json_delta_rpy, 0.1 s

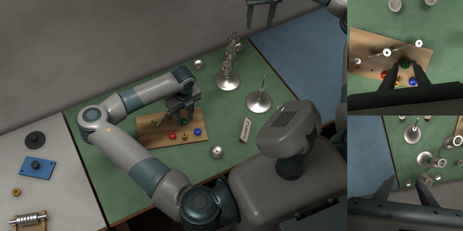R 701 -296 245, 0 0 -100, 28 96 0, 67. L 539 93 36, 0 0 -100, 18 -98 0, 45. Base. Camera -280 407 1388, 53 -17 -83, -38 -92 -5

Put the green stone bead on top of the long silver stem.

{}
